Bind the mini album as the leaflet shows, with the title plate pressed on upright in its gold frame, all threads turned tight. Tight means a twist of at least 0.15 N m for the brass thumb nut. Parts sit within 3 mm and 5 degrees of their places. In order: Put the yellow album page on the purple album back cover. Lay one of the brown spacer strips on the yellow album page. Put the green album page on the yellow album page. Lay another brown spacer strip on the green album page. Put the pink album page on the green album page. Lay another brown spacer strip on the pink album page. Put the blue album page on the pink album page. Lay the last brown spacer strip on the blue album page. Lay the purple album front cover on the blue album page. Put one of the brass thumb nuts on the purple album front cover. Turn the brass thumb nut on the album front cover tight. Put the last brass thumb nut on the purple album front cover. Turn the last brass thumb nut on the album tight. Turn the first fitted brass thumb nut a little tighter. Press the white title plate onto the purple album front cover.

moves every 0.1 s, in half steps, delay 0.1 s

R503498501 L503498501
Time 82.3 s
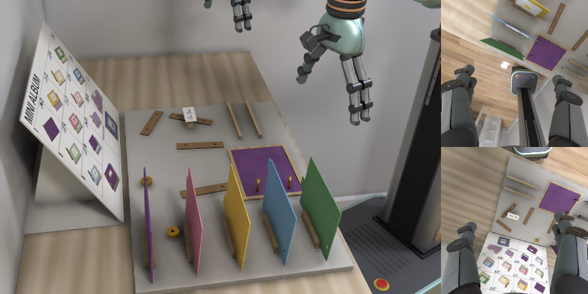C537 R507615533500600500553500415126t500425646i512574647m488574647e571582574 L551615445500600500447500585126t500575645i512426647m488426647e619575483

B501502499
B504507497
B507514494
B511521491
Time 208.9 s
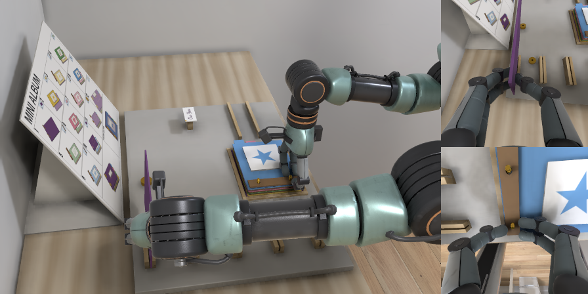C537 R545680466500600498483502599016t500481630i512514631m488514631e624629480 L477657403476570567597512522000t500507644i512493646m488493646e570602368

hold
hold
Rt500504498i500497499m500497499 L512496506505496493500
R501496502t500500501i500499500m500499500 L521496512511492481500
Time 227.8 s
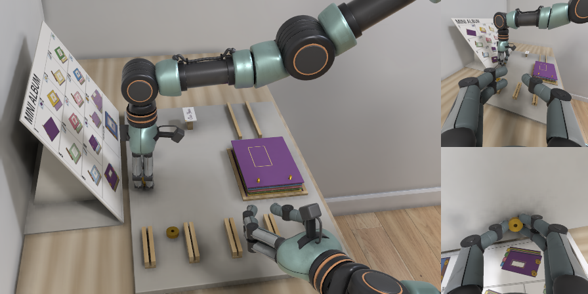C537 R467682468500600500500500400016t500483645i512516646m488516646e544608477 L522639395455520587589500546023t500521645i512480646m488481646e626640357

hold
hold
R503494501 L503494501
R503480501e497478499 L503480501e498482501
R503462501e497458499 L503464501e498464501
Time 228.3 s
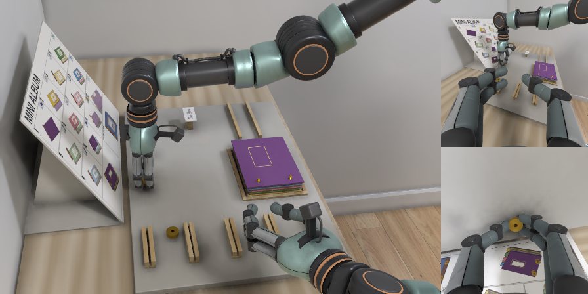C537 R467682468500600500500500400014t500484645i512515646m488515646e545608477 L522639395455520587589500546023t500521645i512480646m488481646e626640357

R503452501e497450499 L503454501e497454499
R504454500e495450498 L504458500e497456499
R503466501e495460498 L502468499e497466499
R503484501e495478498 Le497484499
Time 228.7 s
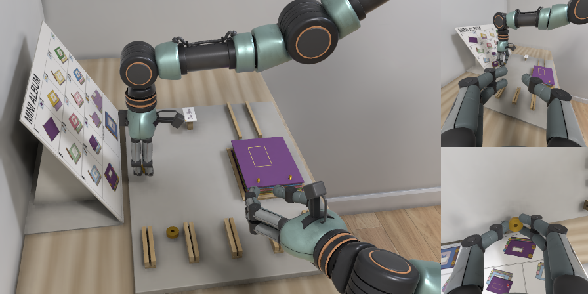C537 R467673468500600500500500400014t500484645i512515646m488515646e545599477 L522629395455520587589500546023t500521645i512480646m488481646e626631357

L500496500
hold
hold
hold
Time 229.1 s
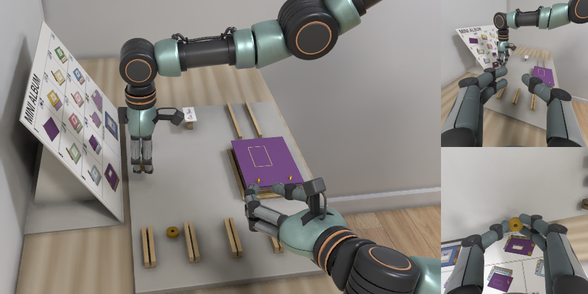C537 R467672468500600500500500400014t500484645i512515646m488515646e544597477 L522629395455520587589500546023t500521645i512480646m488481646e626629357

R523494498500486500500
R545492496500470500500
R566492495500458500500
R577490494500448500500
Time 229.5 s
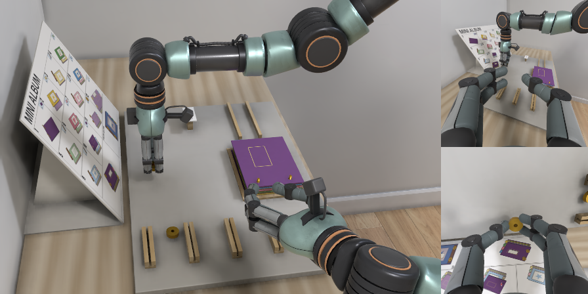C537 R473671468500600500515500401014t500484645i512515646m488515646e550604478 L522629395455520587589500546023t500521645i512480646m488481646e626629357

R585490492500440500500
R598488490500428500500
R608488490500418500500
R611488491500414500500
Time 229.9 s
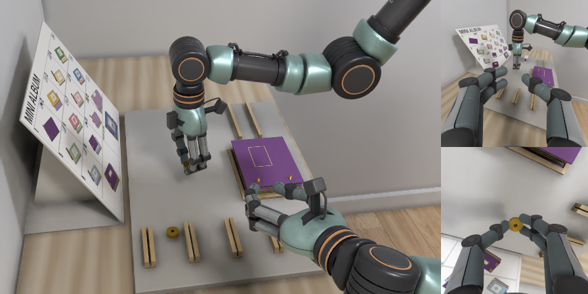C537 R492669466500600500560500420014t500484645i512515646m488515646e568619479 L522629395455520587589500545023t500521645i512480646m488481646e626629357

R615488489502414499500
R610486489502418499500
R602488491500426500500
R581490494499442498500
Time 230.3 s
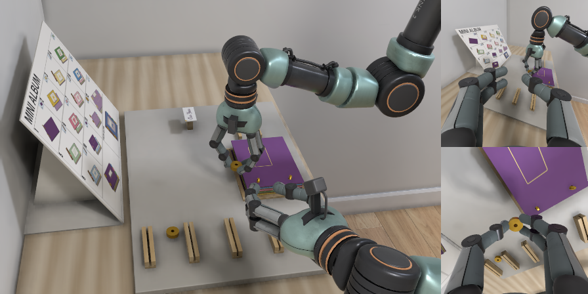C537 R514667463499600500593501465014t500484645i512515646m488515646e590627477 L522629395455520587589500545023t500521645i512480646m488481646e626629357

R549494496501464497500
R521498498500482500500
R504498500500496500500
hold
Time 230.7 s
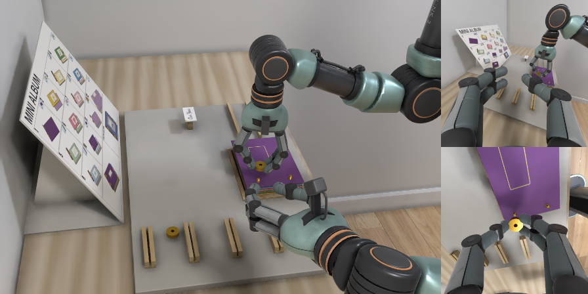C537 R526666462499600500600501495014t500484645i512515646m488515646e602629474 L522629395455520587589500546023t500521645i512480646m488481646e626629357

hold
hold
hold
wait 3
R501508502
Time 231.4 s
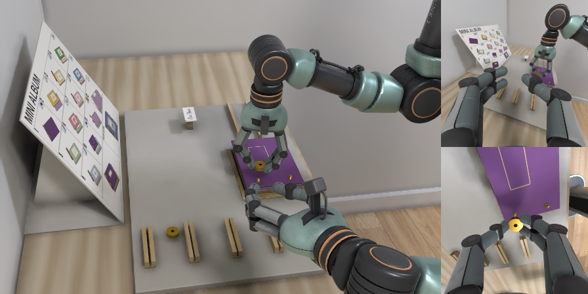C537 R526666462500600500600500495014t500484645i512515646m488515646e602629474 L522629395455520587589500546023t500521645i512480646m488481646e626629357

R501518502499500498500
R504522503
R502520504499500498500
R501516502
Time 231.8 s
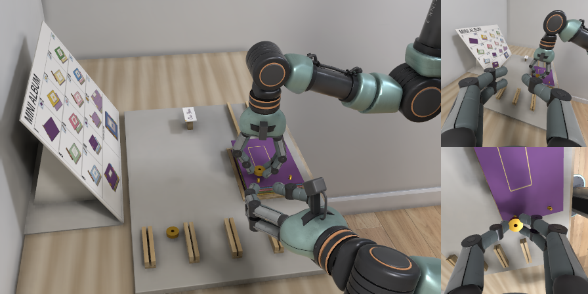C537 R526670463501600500600499495014t500484645i512515646m488515646e602629475 L522629395455520587589500546023t500521645i512480646m488481646e626629357

R500512500
R502510499
R503510501
R503508501
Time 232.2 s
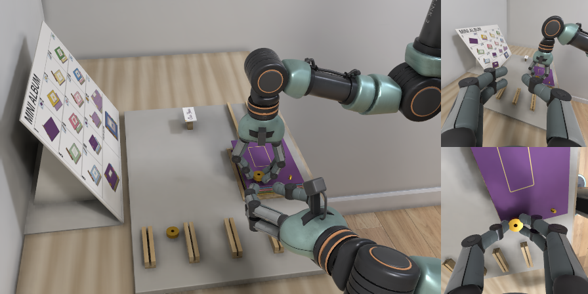C537 R526673463502600499600498495014t500484645i512515646m488515646e602629476 L522629395455520587589500546023t500521645i512480646m488481646e626629357

R503504501500508500500
R503500501500546500500
R503500501500588500500
R503500501500608500500
